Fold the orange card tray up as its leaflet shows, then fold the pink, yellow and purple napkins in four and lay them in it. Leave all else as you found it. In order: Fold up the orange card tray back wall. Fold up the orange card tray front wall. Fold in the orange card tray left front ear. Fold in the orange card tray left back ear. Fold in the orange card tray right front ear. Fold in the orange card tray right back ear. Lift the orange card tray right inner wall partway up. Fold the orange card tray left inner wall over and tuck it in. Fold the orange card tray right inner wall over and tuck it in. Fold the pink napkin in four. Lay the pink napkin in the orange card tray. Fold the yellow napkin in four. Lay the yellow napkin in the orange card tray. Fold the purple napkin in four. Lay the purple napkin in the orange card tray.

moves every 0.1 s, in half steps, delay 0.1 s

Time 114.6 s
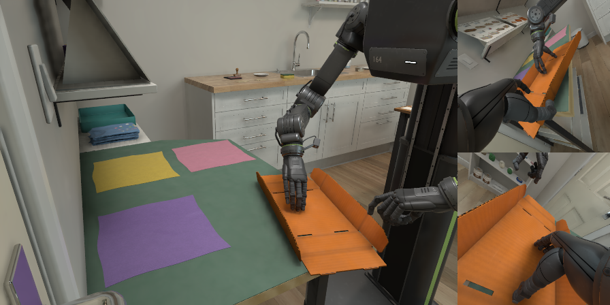C522 R551606423500600502498502400081t513490603i518589604m503590605r490590602l476588586e579557513 L591595374476597511586526456028t551463590i515401595m503442601r491462583l483466565e655501327

Lt492460476i506486490m501447480l486440500
Lt490479487i503497498m501489492r500473488l492464487
Lt495495498i499508508m500506504r500497497l499486490
Lt496511509i493533522m500537517r501522513l501501501
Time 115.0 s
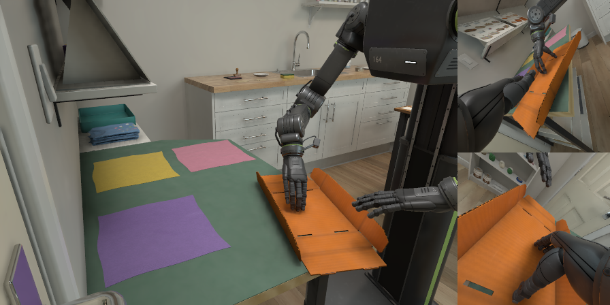C522 R551606423500600502498502400081t513490603i518589604m503590605r490590602l476588586e579557513 L591594374476597511586526456024t552416563i522381584m503376591r486383587l465403577e655501327

Lt488524512i492559523m500572501r503557510l506529512
Lt478535508i495567513m502577471r505578481l513560498
Lt472536497i499546502m502552461r505560459l514559475
Lt479525495r503528461l507537466
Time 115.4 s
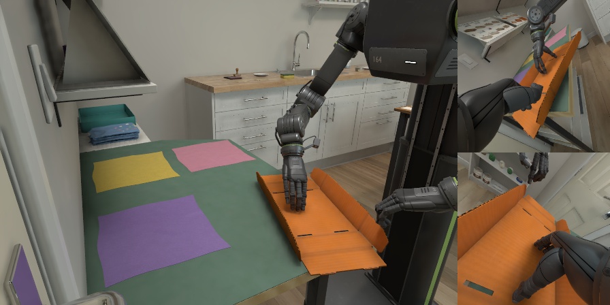C522 R551606423500600502498502400081t513490603i518589604m503590605r490590602l476588586e579557513 L591595374476597511586526456000t536441574i513444608m504456584r490454588l477445584e655501327

Lt487515495i501508498l504510474
Lt495505497m500501495r500501494l503501490
L501500504t498501498m500500496r500500496l501500496
L500502514t499501499
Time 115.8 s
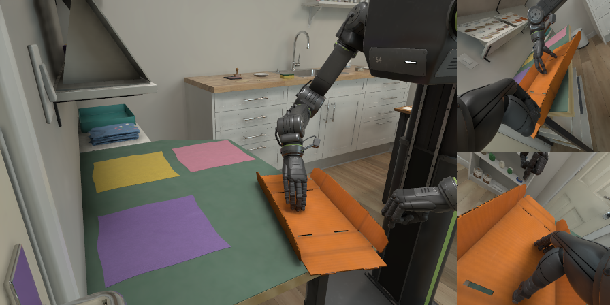C522 R551606423500600502498502400081t513490603i518589604m503590605r490590602l476588586e579557513 L591595374476597511586526456000t520462569i515458605m505464565r492467558l481468551e655501327

L498506527t499501499i500501500
L495508533m500500499
L494510537t499500499
L495510539502500498500t499500499
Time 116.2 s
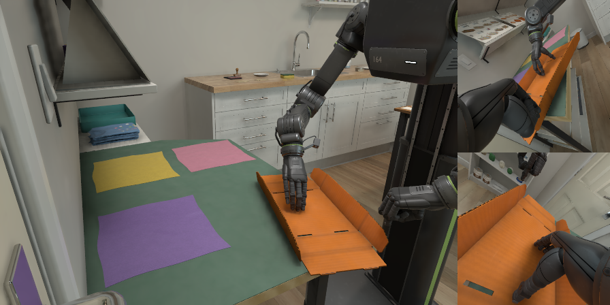C522 R551606423500600502498502400081t513490603i518589604m503590605r490590602l476588586e579557513 L590596378477597511586526456000t519463568i515459605m505464563r492467556l481467551e654503327

L496508539
L496508539
L496508537
L494510537e470520501
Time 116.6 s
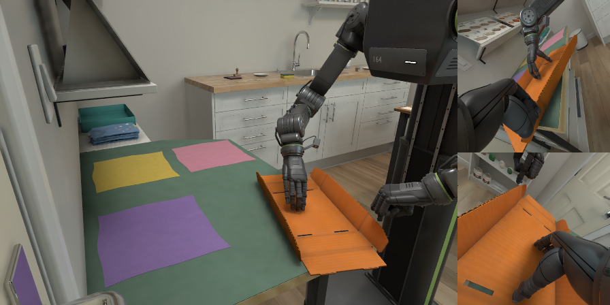C522 R551606423500600502498502400081t513490603i518589604m503590605r490590602l476588586e579557513 L590597384477597512586526456000t518463568i515459605m505464562r492467556l481467551e651507327

L492508538
L490506538
L490506538
L488504538
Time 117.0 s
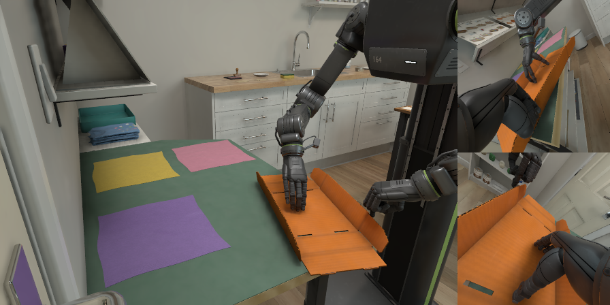C522 R551606423500600502498502400081t513490603i518589604m503590605r490590602l476588586e579557513 L588599391477597512586526456000t518463567i515459605m505464562r492467556l481467551e646511328

L488504537
L482498527
L476492516
L468488505
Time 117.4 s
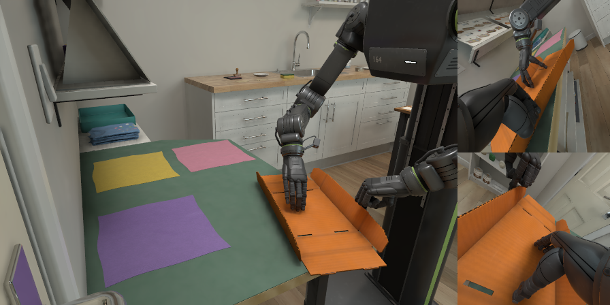C522 R551606423500600502498502400081t513490603i518589604m503590605r490590602l476588586e579557513 L586599396477597512586525456000t518463567i515460604m505464562r492467556l481467551e641514329

L465488500
L463492496
L463496494
L460502493
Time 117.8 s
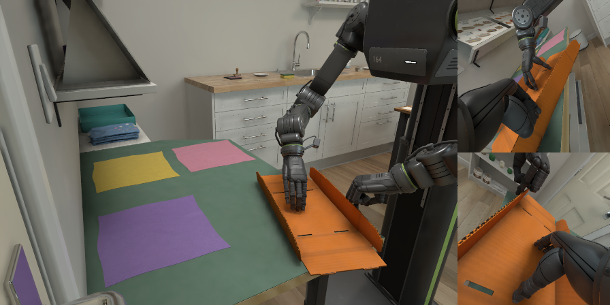C522 R551606423500600502498502400081t513490603i518589604m503590605r490590602l476588586e579557513 L580598396478597512586525456000t518463567i515462604m505464562r492467556l481467551e638515329

L463506494i499497501
L463512494
L466516494
L477514496i499494502
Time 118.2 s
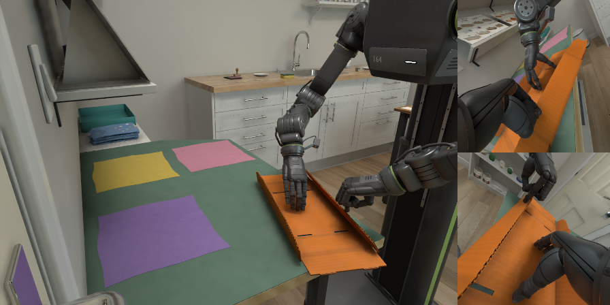C522 R551606423500600502498502400081t513490603i518589604m503590605r490590602l476588586e579557513 L574599396478597512586525456000t518463567i515464603m505464562r492467556l481467551e634515330

Rm504494503
L496504499i498492503
Li498491503
Li498490504
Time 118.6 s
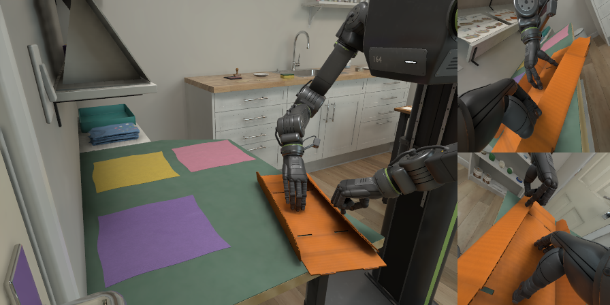C522 R551606423500600502498502400081t513490603i518589604m503590605r490590602l476588586e579557513 L572600395478597512586525456000t518463567i516466602m505464562r492467556l481467551e633517330

hold
Rm504493502 Li498489503
Li497488504
Li497487504
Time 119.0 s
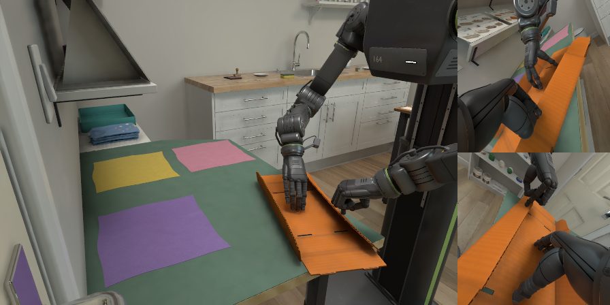C522 R551606423499600502498501400081t513490603i518589604m503590606r490590602l476588586e579557513 L572600395478597512586525456000t518463567i515465603m505464562r492467556l481467551e633517330

hold
Li497485504
Li497484504
hold
Li497484504
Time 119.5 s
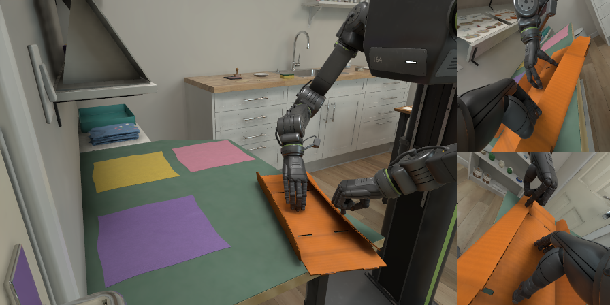C522 R551606423499600502498502400081t513490603i518589604m503590605r490590602l476588586e579557513 L572600395478597512586525456000t518463567i515464603m505464562r492467556l481467551e633517330

Li497484504
Li497483504
Rm504493502
Li496482504
hold
Li496481504
hold
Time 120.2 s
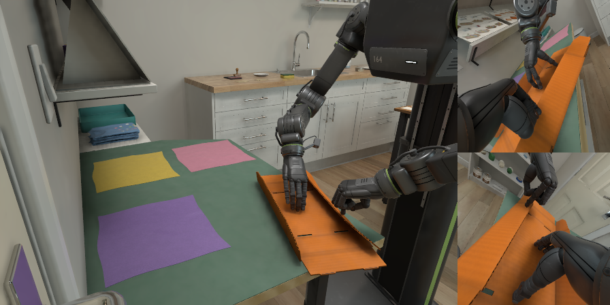C522 R551606423499600502498502400081t513490603i518589604m503590605r490590602l476588586e579557513 L572600395478597512586525456000t518463567i515463603m505464562r492467556l481467551e633517330

Li496480504
hold
Li496480504
Li496479504
Rm504493501
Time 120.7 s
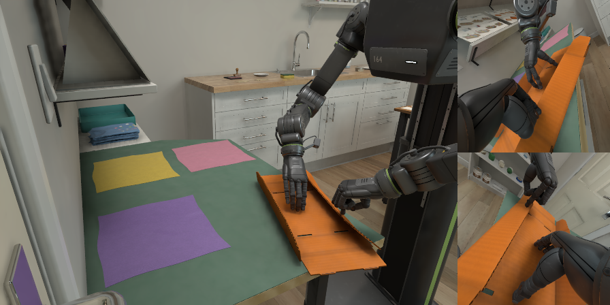C522 R551606423499600502498502400081t513490603i518589604m503590605r490590602l476588586e579557513 L572600395478597512586525456000t518463567i515463604m505464562r492467556l481467551e633516330

Li496478504
Li496478504
R503516506508498497500 Li496477504
Rm504493503
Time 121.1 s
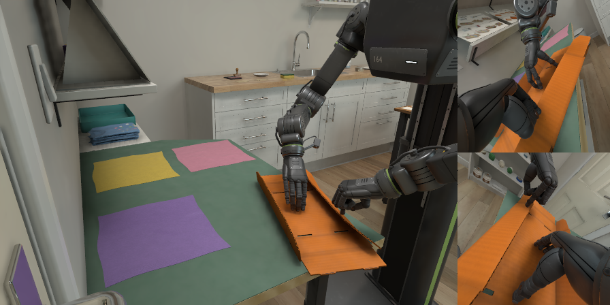C522 R551606423499600502498502400081t513490603i518589604m503590604r490590602l476588586e579557513 L572600395478597512586525456000t518463567i515462604m505464562r492467556l481467551e633516330

Li496477504
Rm504492503 Li496476504
R503518506m504492503
hold
hold
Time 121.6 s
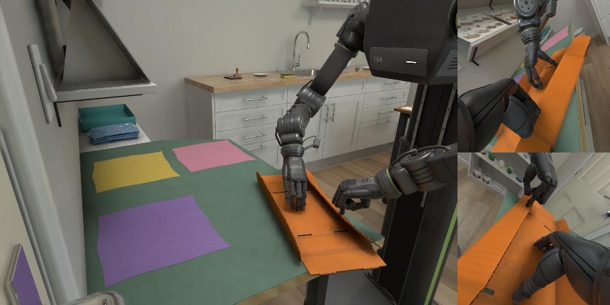C522 R551606423500600502498502400081t513490603i518589604m503590605r490590602l476588586e579557513 L572600395478597512586525456000t518463567i515461604m505464562r492467556l481467551e633516330

hold
Rm504491503
hold
L498500502
Rm504491503 L507494503500500502500
L517490503e510492496
L527488506i496478502
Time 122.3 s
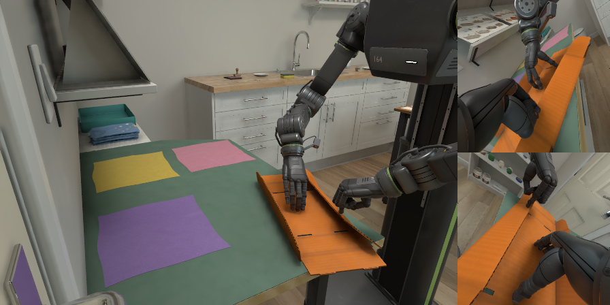C522 R551606423500600501498501400081t513490603i518589604m503590605r490590602l476588586e579557513 L573599395477597512586526456000t518463567i514456606m505464562r492467556l481467551e633516330

L536490506i497484501
R505518505m503491503 L542496507i498493500
L546502508i500505500
R505516505 L544508507i502516498
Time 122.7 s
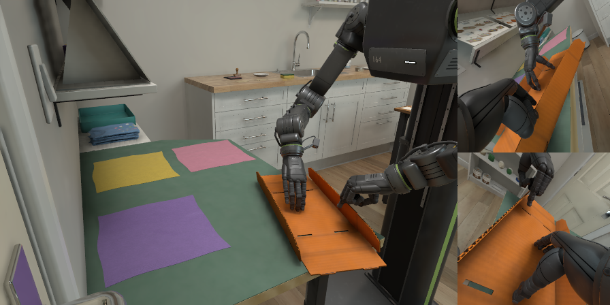C522 R551606423500600501498501400081t513490603i518589604m504590605r490590602l476588586e579557513 L578597396477597512586526456000t518463567i511438608m505464563r492467556l481467551e637515329

R505516505 L540510497i502517498
L534512486i502512498
Rm502491503 L528508475i501506499
L523506468i501506498
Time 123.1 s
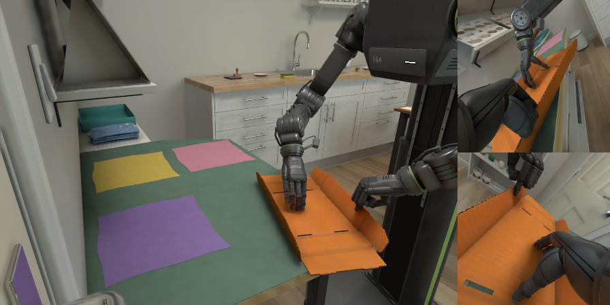C522 R551606423500600501498501400081t513490603i518589604m504590605r490590602l476588586e579557513 L585599396477596512586526456000t518463567i513453607m505464562r492467556l481467551e641514329

L520504462i501506498
L518504461i501506498
Rm502491503 L513504459i501506498
L509504456498500500500i501507498
